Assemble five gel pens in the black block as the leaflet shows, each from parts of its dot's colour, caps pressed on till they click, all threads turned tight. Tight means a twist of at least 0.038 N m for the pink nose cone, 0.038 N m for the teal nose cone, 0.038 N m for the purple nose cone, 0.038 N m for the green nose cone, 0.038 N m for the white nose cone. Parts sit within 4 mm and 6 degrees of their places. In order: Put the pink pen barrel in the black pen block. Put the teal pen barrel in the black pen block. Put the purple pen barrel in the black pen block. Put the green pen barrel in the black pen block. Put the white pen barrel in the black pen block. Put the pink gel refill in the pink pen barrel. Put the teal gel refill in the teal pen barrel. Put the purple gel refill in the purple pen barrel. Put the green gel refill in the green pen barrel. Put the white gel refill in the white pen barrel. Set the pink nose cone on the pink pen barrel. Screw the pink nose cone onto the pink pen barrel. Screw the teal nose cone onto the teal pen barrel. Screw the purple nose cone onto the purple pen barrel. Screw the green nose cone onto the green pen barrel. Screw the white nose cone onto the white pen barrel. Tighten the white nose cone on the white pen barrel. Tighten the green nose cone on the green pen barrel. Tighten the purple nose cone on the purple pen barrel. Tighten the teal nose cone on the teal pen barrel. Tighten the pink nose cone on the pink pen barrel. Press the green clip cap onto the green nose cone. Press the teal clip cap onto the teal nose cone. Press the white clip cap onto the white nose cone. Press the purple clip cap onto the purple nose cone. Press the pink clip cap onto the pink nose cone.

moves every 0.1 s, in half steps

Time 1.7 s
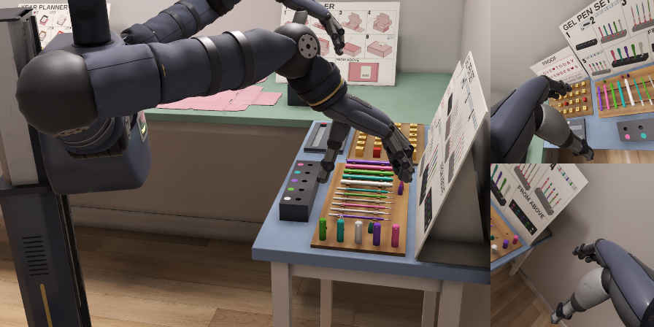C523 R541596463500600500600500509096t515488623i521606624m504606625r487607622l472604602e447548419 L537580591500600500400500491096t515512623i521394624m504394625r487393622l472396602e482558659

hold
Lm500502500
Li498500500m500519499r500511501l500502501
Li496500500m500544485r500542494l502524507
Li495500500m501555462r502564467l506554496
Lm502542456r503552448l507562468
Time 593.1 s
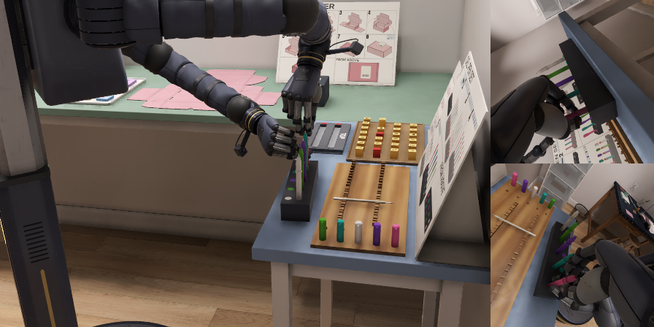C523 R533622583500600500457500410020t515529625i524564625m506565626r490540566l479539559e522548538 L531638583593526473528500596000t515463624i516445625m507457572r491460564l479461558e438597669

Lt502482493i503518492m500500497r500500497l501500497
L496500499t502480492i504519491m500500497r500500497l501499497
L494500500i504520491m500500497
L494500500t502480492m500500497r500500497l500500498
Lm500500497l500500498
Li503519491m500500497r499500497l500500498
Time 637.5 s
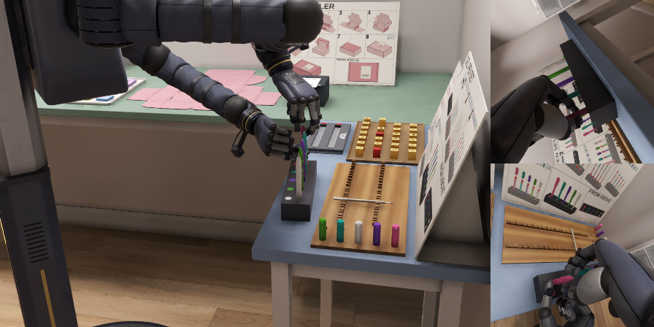C523 R530622584499600500570500429020t515529625i523564626m506564625r490541563l478539557e522550527 L530638584593526475526500597000t516464624i516444625m506455563r490457556l478458551e436598670

R497500499502396499500r500500502 Li504518492
R497498497502394499500r500500502l501500502e491472420
R499498498500396500500r500500502
R500500500500396500500e481472407 Li497521490
R500500500502394499500r500499501l500500501
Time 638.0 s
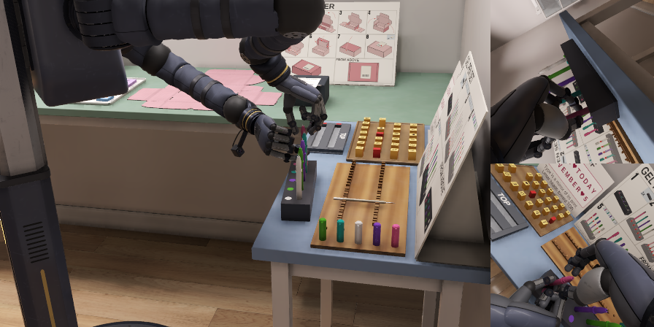C523 R530622584500600499600501510019t515530625i523564626m506564625r490541565l479539559e520541506 L530637583593525475526500597000t518464624i525445625m506455563r490457556l478458551e436598670

R499500498503394501500 L499504503
R499500496501400502500e473474440 Lt505479492i501519491
R499500498503408501500
R503498501504432501500e491458493
R505496502502460499500 Li503518492
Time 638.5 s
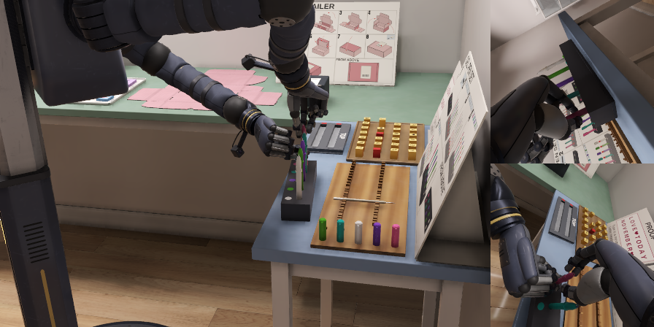C523 R530622583500600500548500588020t515530625i523564626m506564625r490540566l479539560e514533493 L530638584593526475526500597000t516464624i516445625m506455563r490457556l478458551e436598670

R503498501500470500500
R497500499501472502500
R501500497501474502500e502460529
R502500499500474500500e502476523
R503500501499472498500e501502504
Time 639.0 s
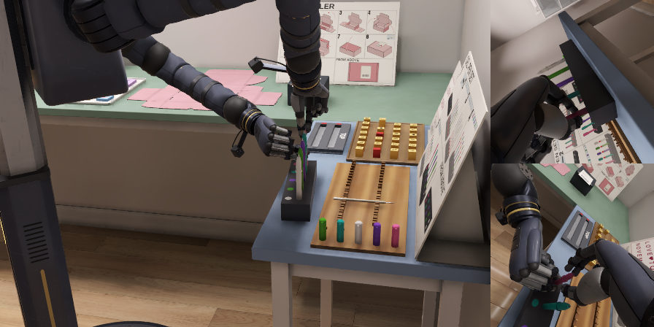C523 R530622583500600500522500597020t515530625i523564626m506564625r490540566l479539560e515523499 L530638584593526475526500597000t516464624i516445625m506455563r490457556l478458551e436598670

R503500501500466500500
R498500501500458500500
R499500498500452500500e498584465
R499500498500452500500e498576477
R499500498500444500500e503564497
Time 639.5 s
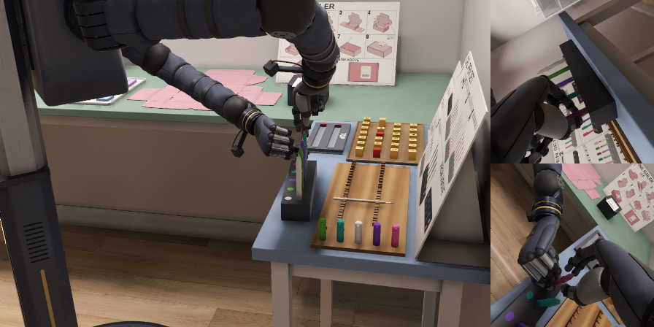C523 R530622583500600499484501599020t515530625i523564626m506564625r490540566l479539560e515540492 L530638584593526475526500597000t517464624i517445625m506455563r490457556l478458551e437598670

R501498502500422500500
R501500502501404502500
R501500502503396501500
R501500502502394499500e524514589
R501500502499392498500
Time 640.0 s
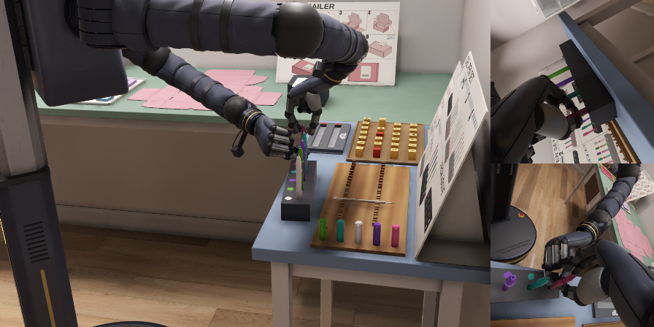C523 R530622583500600501414499550020t515530625i523564626m506564625r490540566l479539560e520551507 L530638584593526475526500597000t517464624i517445625m506455563r490457556l478458551e436598670

R499502503497392499500e516500600 Lt504479491
R498504501497394499500e512494595
R503500501499394498500e506480591
R503498501499394496500
R500498500497394497500
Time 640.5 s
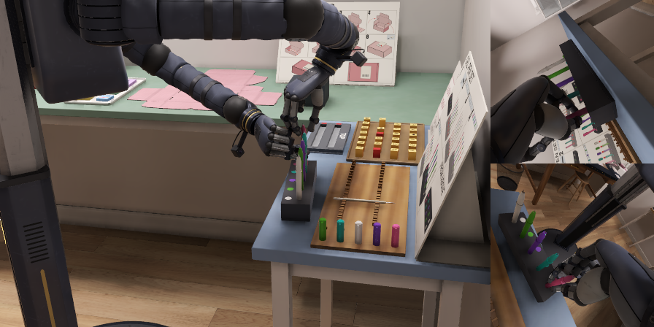C523 R530622584499600501411500454019t515530625i523564626m506563625r490540566l479539560e522548531 L530638584593526475526500597000t516464624i517444625m506455563r490457556l478458551e436598669

R499502498497394499500e498482549
R502500499499408498500
R501498502499448498500
R500498500499484498500
hold
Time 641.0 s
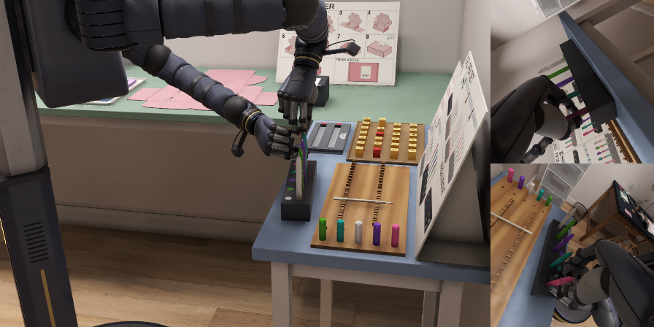C523 R530622584499600500456500410019t515530625i523564626m506564625r490540566l479539560e522545538 L530638584593526475526500597000t516464624i517444625m506455563r490457556l478458551e437599670

hold
hold
R499500504
R499500504t500505500i500495500m500496500
Rt500506500i500494500m500495500
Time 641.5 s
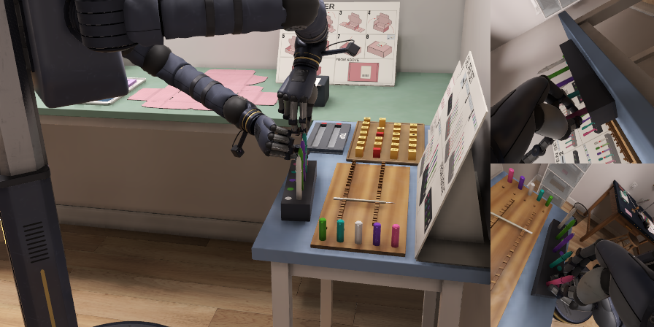C523 R530622584500600500456500410018t515530625i523564626m506563625r490540566l479539560e522546539 L530638584593526475526500597000t516464624i517444625m506455563r490457556l478458551e437599670

Rt500506500i500494500m500495500
Rt500506500i500494500m500495500
Rt500505500i500494500m500495500
Rt500506500i500494500m500495500
Rt500503499i500498499m500499499
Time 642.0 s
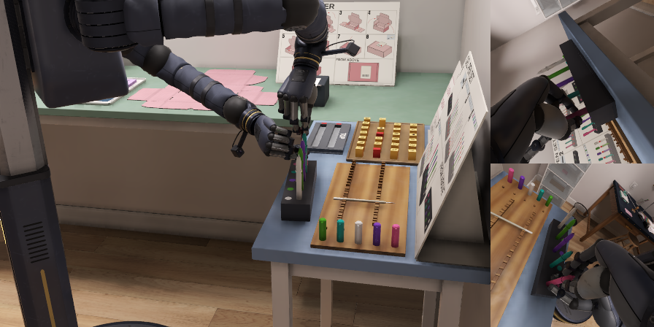C523 R530622584500600500456500410004t515537625i524555626m506556626r490540566l479539560e522546539 L530638584593526475526500597000t516464624i517444625m506455563r490457556l478458551e437599670

Rt501507497i499497498m500498498r500500499l500500499
Rt501512495i499496497m500496497r500500497l500500497
Rt501514495i499494498m500494497l501500497
R500498500500506500500t501512496r500500497
R500498500500544500500r500500497l501501498
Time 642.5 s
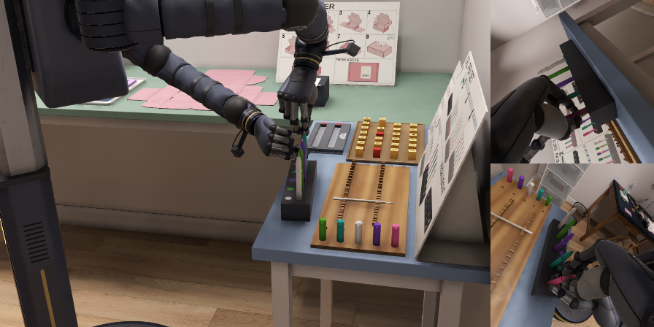C523 R530622584500600500455500411001t515539624i524555626m506556625r490540563l479539557e522546539 L530638584593526475526500597000t516463623i516444625m506455563r490457556l478458551e437599670

R500500500500584500500l500500498e503514478
R499500498500602500500r500500497l500500498
R499500498500606500500t501510497m499495498r500500497l500500498
R499500498500606500500t501511496l500501498e501510430
R497500499500604500500r500501498l500501498
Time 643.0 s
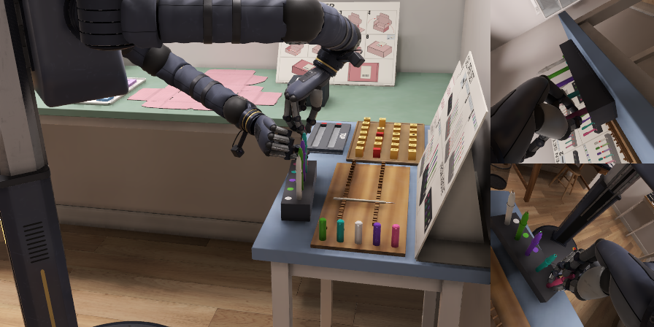C523 R531622584500600499402500482000t515539624i524553625m506556625r490540559l479540553e523550527 L530638584593526475526500597000t516464623i517444625m506455563r490457556l478458551e437598670

R497498499502604499500r500501498l500501498e495500411
R497500499502606499500
R497500499502606499500e482490405
R497498499502604499500r499501499l500501499
R497498499502602499500e473478416
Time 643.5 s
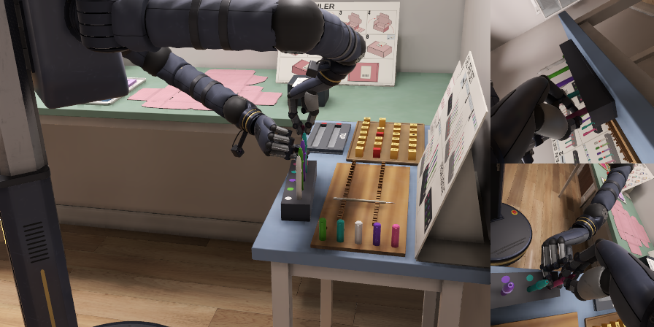C523 R531622584500600499432501573000t515540624i524553625m506556625r490541557l478541551e519548502 L530638584593526475526500597000t516464624i517444625m506455563r490457556l478458551e437599671

R498500501502598499500
R498500501502580499500r500502499
R498498501502560499500e488464479
R498498501500550500500
R498500501500548500500
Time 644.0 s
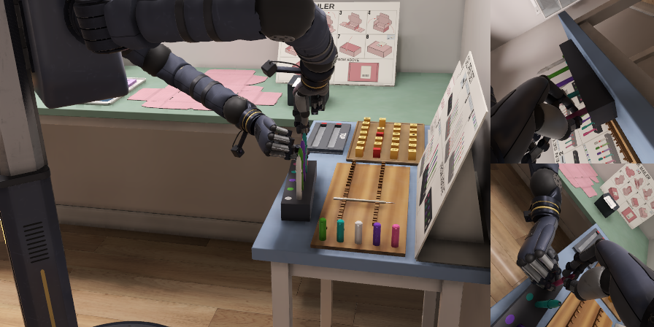C523 R530622584500600500496500600000t515540624i524553625m506556625r490543556l478542551e514539492 L530638584593526475526500597000t516464624i517445625m506455563r490457556l478458551e437599670

R498500501500548500500e497476497
R498498501500546500500e496506489
R498500501500546500500e495530485 Lt503479492
R500500500500546500500
R500500500500548500500
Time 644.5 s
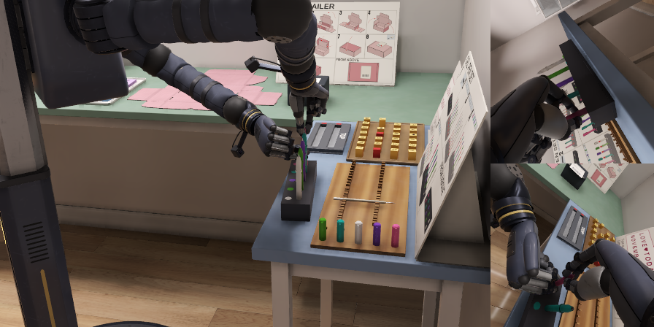C523 R530623584500600500539500592000t515540624i524553625m506556625r490543556l478542551e513541489 L530638584593526475526500597000t515464624i517445625m506455563r490457556l478458551e437599671

R501500502500562500500
R501500502500576500500m500494497
R501498502500588500500
R501500502500598500500e527526567
R499500503499604498500
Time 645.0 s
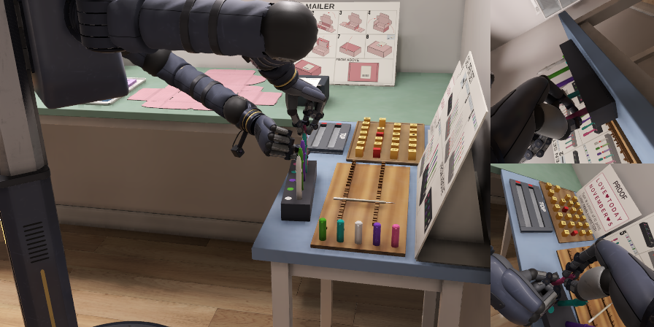C523 R530622584499600501591500542000t513540624i524552625m506557625r490543556l478542551e517549496 L530638583593526475526500597000t515464624i517445625m506455563r490457556l478458551e437599670

R499500503497606499500e530524600
R499500503498606501500t505510497i499498499m500492497
R501500502498606501500e514530597
R500502500496608501500e511514592
R498502501496606501500i499500500m500490496e508482590
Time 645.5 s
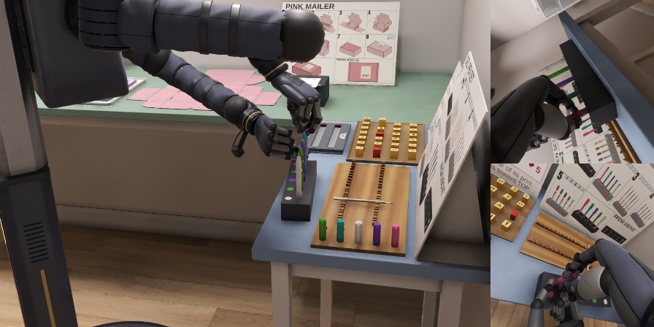C523 R530622584500600501584500445000t513541623i523550624m506558626r490543556l478542551e522556521 L530638583593526475526500597000t515464624i517445625m506455563r490457556l478458551e437599670

R498500501498586501500t503505498i500501500m500494497e505464570
R498498501498546501500t501500500m500499500
Rt501499500i501503501m499501500
Rt501497500i501505501m499502499
Rt501496500i501506501m500502499
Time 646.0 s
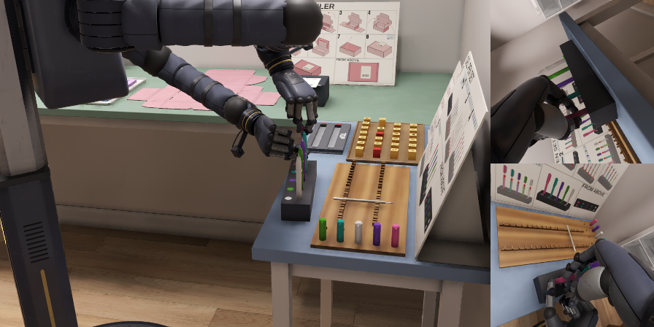C523 R530622584500600500556500417002t512539624i523550623m506561627r490543556l478542551e522551530 L530638583593526475526500596000t515464624i517444625m506455563r490457556l478458551e437599670

Rt501493500i501512501m500505499r500499502l500499501
Rt502493500i500513501r500498504l500498504 Lt505479491
Rt502494501i500512501m500502500r500497505l501498506
Ri500504501r500499506l501499503
Rl500500502
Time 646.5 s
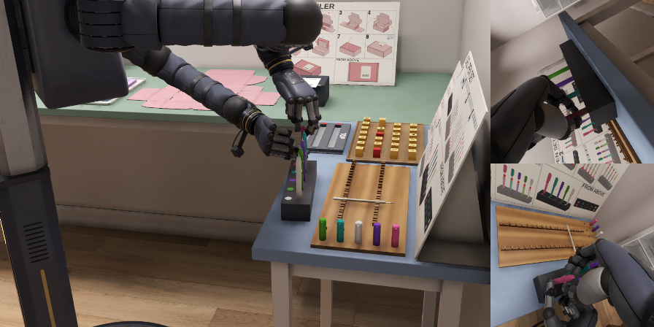C523 R530622584500600500556500417020t514530624i524566625m506565626r490540561l478540556e522551530 L530638584593526475526500597000t516464624i517444625m506455563r490457556l478458551e437599671

Rr500500504l500500502
Rr500500502
Rr500500502
Rr500500502l500500502
hold
R500500500500480500500 Lt504482493i502515494
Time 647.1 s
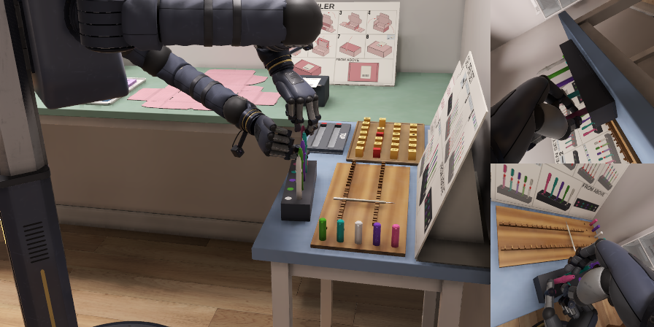C523 R530622584500600500558500418020t514529625i524564625m506565626r490540566l478540559e522551530 L530638584593526475526500597000t516464624i516444625m506455563r490457556l478458551e437599671

R500500500500442500500l501499501e502474474 Lt504484494i502513495
R499500498500412500500 L499500498t504486495i502511496
R497498497500402500500 L501500497t503487496i502511496
R497500497500402500500e493474426 Lt502493498i501506498
R499500498502402499500 Lt500499500i500501500
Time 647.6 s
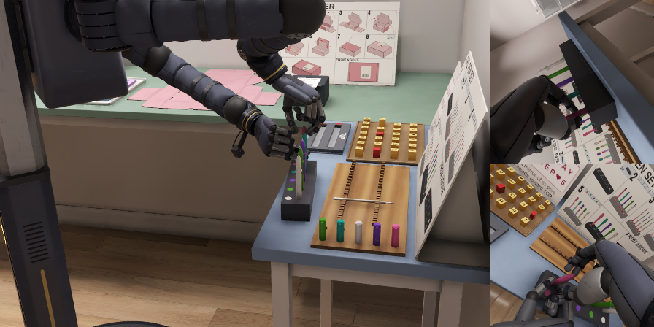C523 R530623584500600500599500489020t515530625i524564625m506565626r490540566l479539560e522544517 L530638583593526475526500597000t516464624i516444625m506455563r490457556l478458551e437599670

R499500498503402501500e481476407 Lt500501500i500499500
R499500496501402502500 Lt500502500i499498500
R499498496502400499500t500499500e470480413 Lt500503499i499497499
R499500496502400499500 Lt500503500i499496500
R501500497502410499500e478466455 Lm500500501
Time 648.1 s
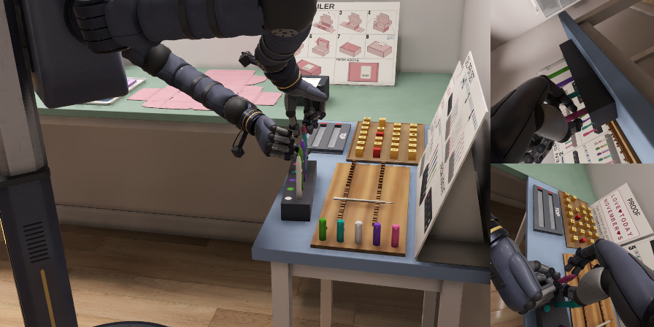C523 R529623583500600499568500573020t515529625i524564625m506565626r490540566l479539560e516538494 L530638583593526475526500597006t515468624i516439625m506455563r490457556l478458551e437599670

R502498499503428501500 Lt500502500i500497500m500499504r500500503l500501501
R503498501501440502500 Li500498500m500501504r500502506l501502505
R503500501501446502500 Lt500501500m500501507r501504505l501503505
R504498501502466499500 L494498502m500501504r500502505l501502506
L488496502m500499504r500499503l500500503
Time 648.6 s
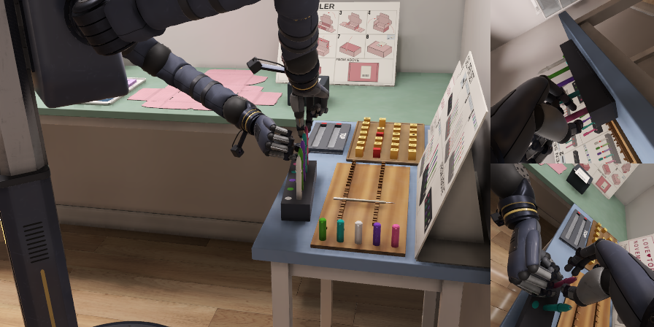C523 R530622583500600500528500596020t515529625i524564625m506565626r490540566l479539560e514525498 L530638584593525475526500597008t515470624i516437625m506456570r490460562l479461556e437599670

R501500497500498500500 L486496503m500500502r500499503l500500503
L488496502m500500502r500500502
L492498501m500500502
R499500503 Li500499500m500500502r500501501l501500501
hold
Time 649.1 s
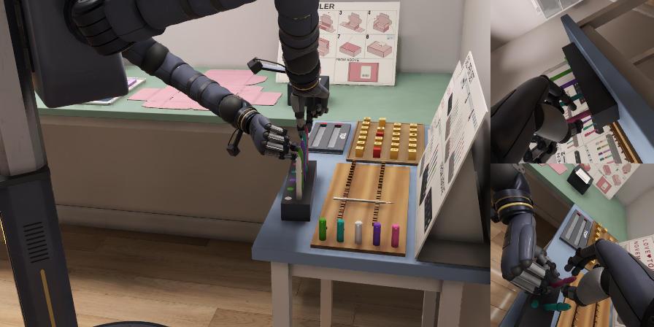C523 R530622583500600500528500596020t515529625i524564625m506565626r490540566l479539560e514524499 L527637584593526475526500597009t515470624i516436625m507456573r490460565l479461559e435599672

Lm500500502
hold
L502500499
L506500500
L508500499
L509502497
L509502497
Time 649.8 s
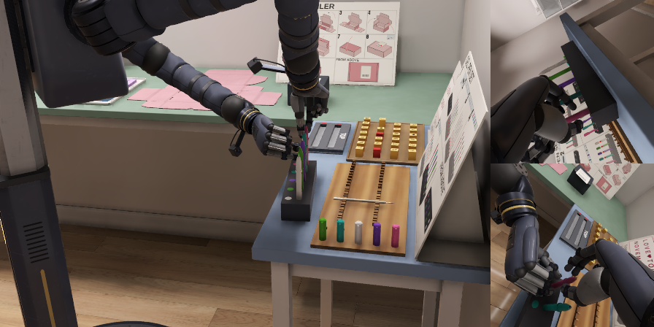C523 R530622583500600500528500596020t515529625i524564625m506565626r490540566l479539560e515524499 L529638584593526475526500597009t515470624i516436625m507456575r490460566l479461559e436599671

L508502497
L506502498
L504500499
L502500499501500502500
hold
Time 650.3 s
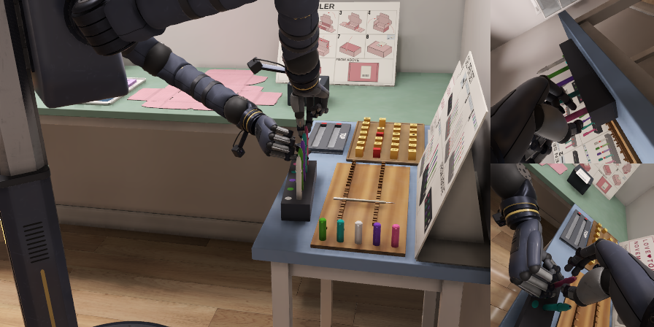C523 R530622583500600500528500596020t515529625i524564625m506565626r490540566l479539560e515524499 L530638583593526475526500597009t515470624i516436625m507456575r490460566l479461559e437598670

hold
Lt500499500i500502500
Lt500496500i500504500
hold
Li500504500
Lt500497500i501504500
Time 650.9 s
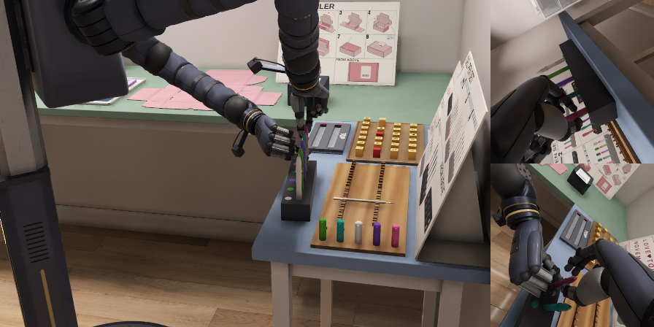C523 R530622583500600500528500596020t515529625i524564625m506565626r490540566l479539560e515524499 L530638583593526475526500597003t515466624i516440625m507456575r490460566l479461559e438598670

Lt500497500i501504500
Li501505500
Li500503499
Lt501484494i502516493m500500497r500500498l500500498
Lt503471487i505527486r500500497
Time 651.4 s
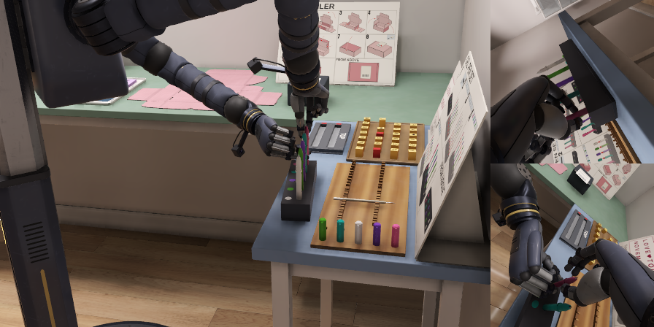C523 R530622583500600500528500596020t515529625i524564625m506565626r490540566l479539560e515524499 L530638583593526475526500597000t515465624i516444625m507456574r490460565l479461559e438598670

Lt505466482i507531482m500500497l500500497
Lt504467483m500500497r500500497
L498498501i507531482m500500497r500500497l501499498
Li507532482m500500497l501499498
L499500503m500500497r500500497l501499498
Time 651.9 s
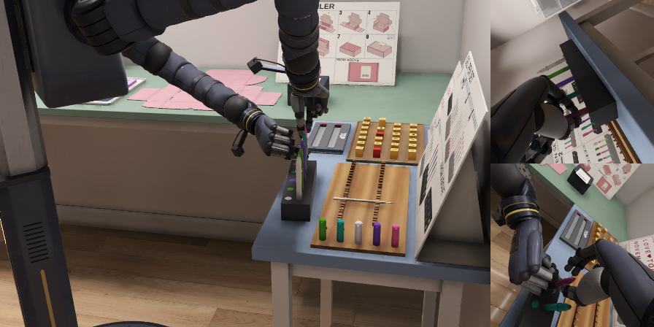C523 R530622583500600500528500596020t515529625i524564625m506565626r490540566l479539560e515524499 L530638583593526475526500597000t515463623i516444625m507456569r490460561l479460555e438598670

L499500503
Lm500500497r500499497l500500498
hold
Lm500500497l500500498
hold
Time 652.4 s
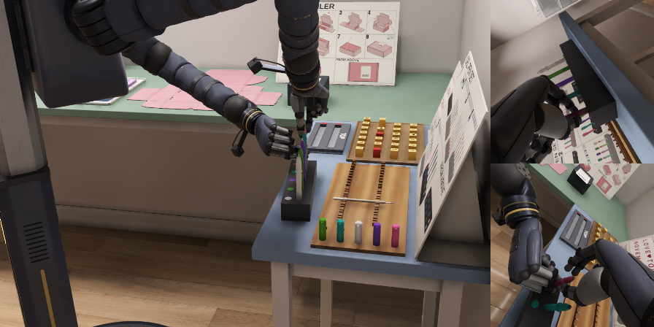C523 R530622583500600500528500596020t515529625i524564625m506565626r490540566l479539560e515524499 L530638584593526475526500597000t515462623i516444625m507456565r490459558l479460553e437598670

R500500500499486496500e500500500 Lm500499497r499499499l500499499
R499500498498472494500e501506496
R498498501499464492500e500524483
R498500501499462490500 Lr500499499l500499499
R497500499501456489500e496568459
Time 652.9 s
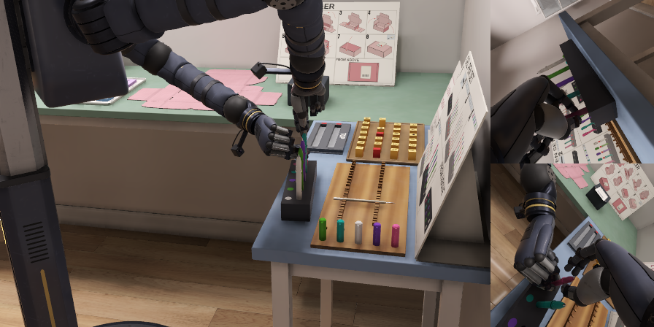C523 R530622583507600500499500600020t515529625i524564625m506565626r490540566l479539560e515528496 L530638584593526475526500597000t515462623i516444625m507455562r490458556l478458551e437598670

R499500498502444487500e494586458
R499500496504436486500e493582468
R499500496507426483500
R501500496509420482500
R501500496511416483500
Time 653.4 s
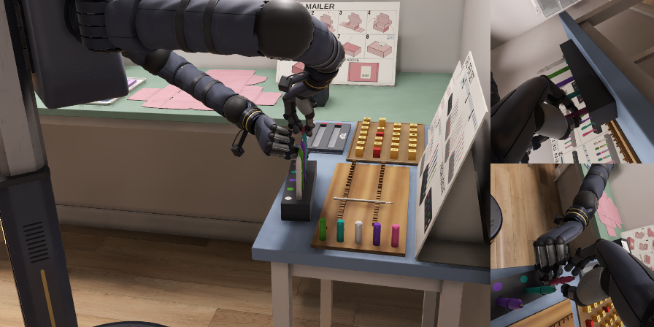C523 R530622583517598514437500578020t515529625i524564625m506565626r490540566l479539560e514547490 L530638584593526475526500597000t515462623i516444625m507455562r490458556l478458551e437598671

R502500495514416487500
R502502495517416488500e512522530
R503502497518416490500
R505502496519416493500
R505504496518416498500e520514559
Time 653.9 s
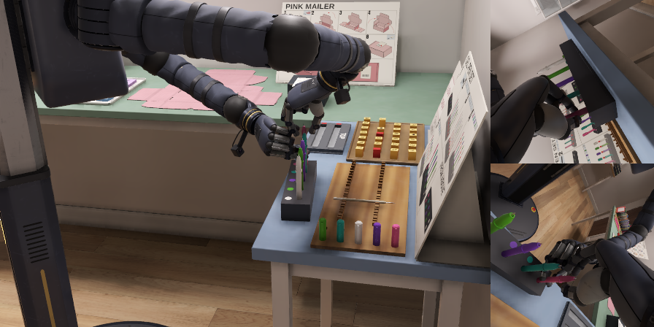C523 R530622582503591541400499509020t515529625i524564625m506565626r490540566l479539560e517554498 L530638584593526475526500597000t515462623i516444625m507455562r490458556l478458551e437598670

R508502499519416500500
R509500501517420500500t500504500i500497500m500496500
R504502501511448501500t500505500i500495500m500494500
Rt500505500i500495500m500494500
Rt500505500i500495500m500494500
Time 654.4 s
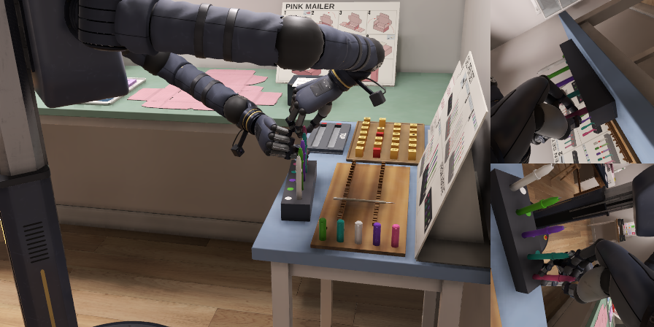C523 R531622582481586547407500463010t515534625i524559625m506559626r490540566l479539560e520557511 L530638584593526475526500597000t515462623i516444625m507455562r490458556l478458551e437598670

Rt500505500i500495500m500494500
Rt500505500i500495500m500494500
R501500502500500500500t500501500i500494500m500494500
Rt501507498i499497499m500497498r500500499l500500499
Rt502516494i498494497m499494496r500500497l500500498
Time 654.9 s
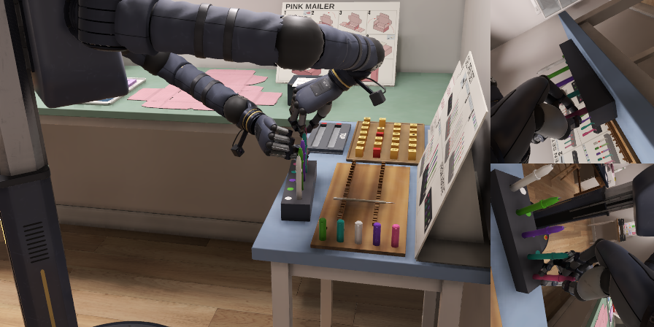C523 R531622582481586547407500463003t515536625i524555626m506553626r490540566l479539559e520557511 L530638584593526475526500597000t515462623i516444625m507455562r490458556l478458551e437598670

Rt502524490i497492496m499492494l501500497
R500500500500502500500i498491496m499491495r500500497
R499500498500516500500i498488496m500490495r500500497l501501497
R497500499500534500500t502520492i498488495r500500497e489494457
R495500498500554500500r500500497l500500498 L500500500
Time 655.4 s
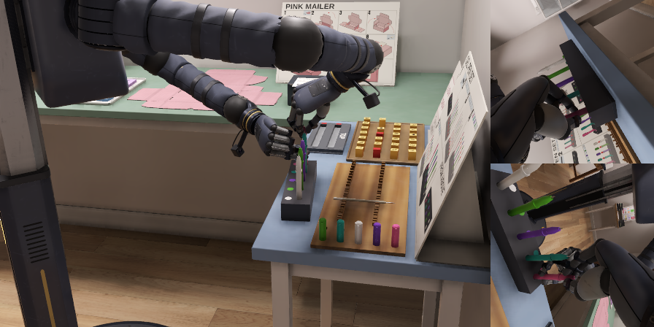C523 R531622582490587549402500480000t515539624i525555625m507554626r490540561l479540555e519557507 L530638584593526475526500597000t515462623i516444625m507455562r490458556l478458551e437598670

R492500496500568500500r500500497l500500498
R491500499500576500500e469490416
R492500501502578499500t505521491i497491496r500501497l500501498e466486421
R492498503502578499500e464486428
R492498503500578500500e470482443
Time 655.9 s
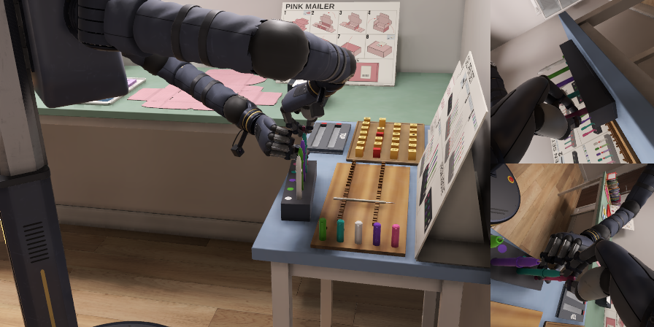C523 R530622582525587543413501550000t511539624i524553624m508554626r490541557l479540552e512554486 L530638584593526475526500596000t515462623i516444625m507455562r490458556l478458551e437598670

R494500502502568499500t506521492r499501499l500501499
R497500503502558499500
R497500503502552499500t506518493i498494498m498491495l500501499e497462491
R497500503502546499500m498490495r500501499
R495498504500538500500i499496499e503480501
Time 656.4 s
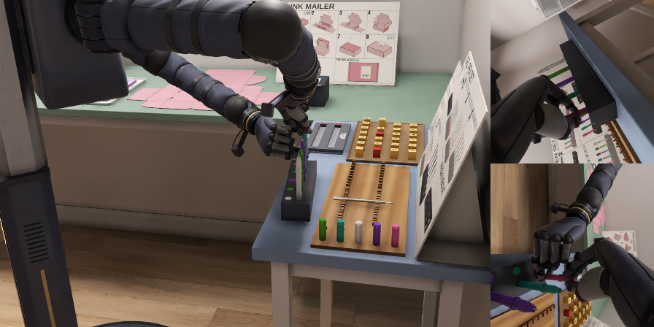C523 R530622582543587526448500586000t510539624i523551624m507554626r490542556l478542551e509546481 L530638583593526475526500596000t515462623i516444625m507455562r490458556l478458551e438598671

R495500504501534502500r500501499e496510495 Le497498499
R499500503500534500500t508519493e490534491
R499500503500540500500t509521492i498495498m498488494
R499500504500552500500e490566495
R500500506499562498500
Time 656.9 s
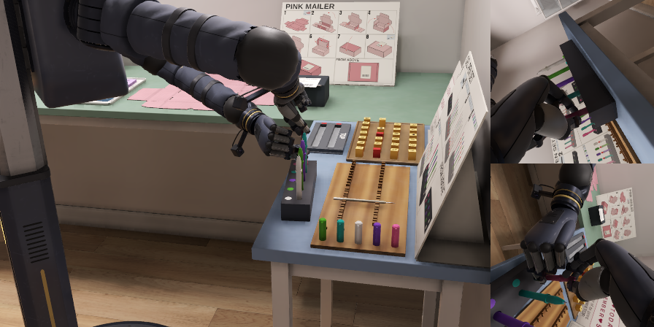C523 R529623583548587507486500599000t508540623i523551624m506554626r490543556l478542551e507555479 L530638584593526475526500597000t515463623i516444625m507455562r490458556l478458551e437598670

R502500506499570498500t511520492
R505498507501574497500t509517494m500490495
R504498505501550497500t503506498i499498499m500496498
Rt499499500i500501500m500499499
R500500500499504498500t500498500i500502500m499500499 Lt506468484r500499500
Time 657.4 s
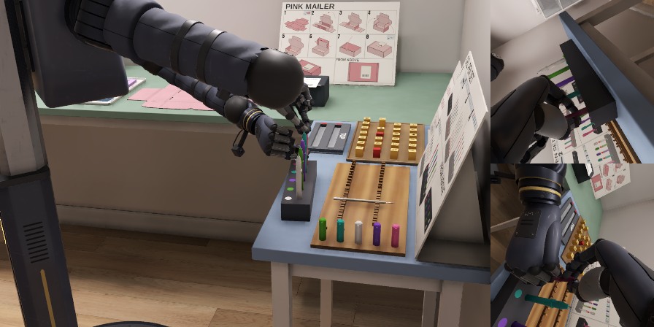C523 R530622583548587487527500596001t507538623i523551624m506557626r490543556l478542551e510566487 L530638583593526475526500596000t515462623i516444625m507455562r490458556l478458551e438598670

Rt500497500i500504500m499501499
Rt501497500i500505501m500503500
Rt504492500i501512501m500509499r500498503l500500502
Rt505494500i501513501m501507499r500498506l500499503
Rt505495501r500498506l501497504
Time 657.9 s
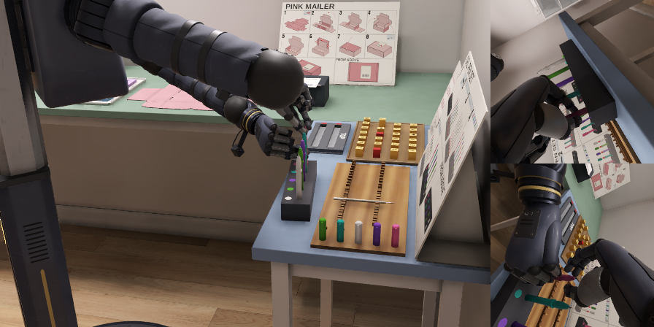C523 R530622583548587487528500596019t511530623i524564625m506564625r490541560l478541553e510566487 L530638584593526475526500597000t516463623i516444625m507455562r490457556l478458551e437598670

Rt504498501i500503501r500500503l501498505
Ri500499501r500500502l500500503
Rt502500500r500500502l500500503
Rr500500502
Rr500500502
Rr500500502l500500501
R500500500500496500500r500500502
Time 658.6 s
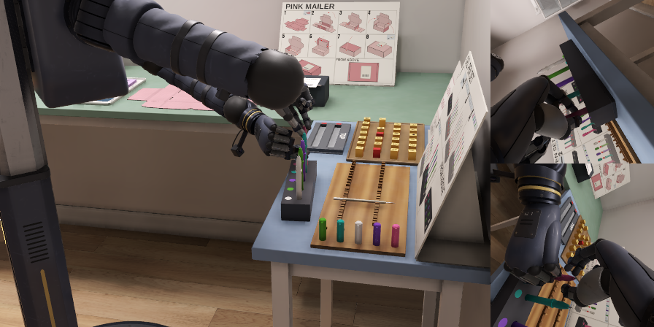C523 R530622583548587487528500596020t515529624i524565626m506565625r490540565l478539559e510566487 L530638584593526475526500597000t516463623i516444625m507455562r490457556l478458551e437598670

R499500496498466501500
R499502492498432501500l501500501
R501500491500430500500
R502498493503446501500e493448475
R501500497501454502500
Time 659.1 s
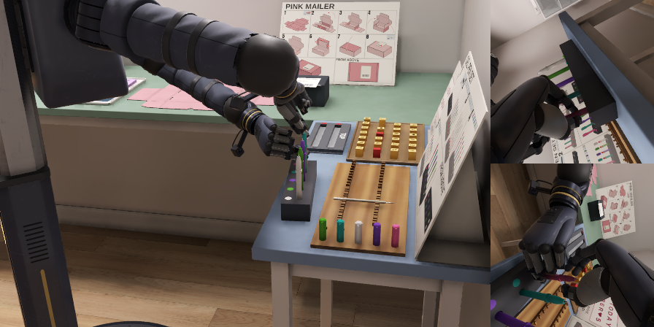C523 R529623582549587509481501598020t515529624i524565626m506565625r490540566l479539560e507556479 L530638583593526475526500597000t516463623i516444625m507455562r490457556l478458551e437598670

R504500499500458500500
R503500497500460500500
R502498495500460500500
R503498497500462500500e501504502
R502500499501462502500
